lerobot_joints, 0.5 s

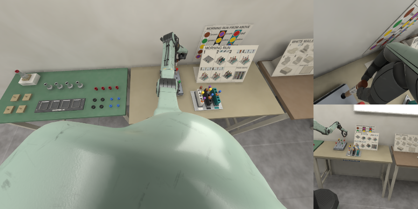R joints -21 50 50 -30 -77 54, 827 193 165, 0 0 -100, 85 -53 0, 5, tips 20 38 148, 21 72 150, 8 52 84, -13 50 75. Torso joints 745. Base. Camera 86 27 853, 39 19 -90, 44 -90 0
{"j1.pos": -21.0, "j2.pos": 49.6, "j3.pos": 49.9, "j4.pos": -29.5, "j5.pos": -77.0, "j6.pos": 53.9, "grip.pos": 4, "thumb_x.pos": 19.6, "thumb_y.pos": 38.3, "thumb_z.pos": 148.1, "index_x.pos": 21.1, "index_y.pos": 71.9, "index_z.pos": 150.3, "middle_x.pos": 8.4, "middle_y.pos": 52.5, "middle_z.pos": 84.3, "ring_x.pos": -13.5, "ring_y.pos": 49.6, "ring_z.pos": 74.8, "t1.pos": 744.6, "forward.pos": 0.0, "left.pos": 0.0, "turn_left.pos": 0.0}

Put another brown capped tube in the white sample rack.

{"j1.pos": -17.7, "j2.pos": 44.5, "j3.pos": 73.8, "j4.pos": -27.4, "j5.pos": -92.7, "j6.pos": 42.8, "grip.pos": 0, "thumb_x.pos": 19.8, "thumb_y.pos": 40.8, "thumb_z.pos": 147.5, "index_x.pos": 21.9, "index_y.pos": 68.6, "index_z.pos": 150.3, "middle_x.pos": 8.3, "middle_y.pos": 52.3, "middle_z.pos": 84.9, "ring_x.pos": -13.5, "ring_y.pos": 49.7, "ring_z.pos": 74.8, "t1.pos": 744.5, "forward.pos": 0.0, "left.pos": 0.0, "turn_left.pos": 0.0}
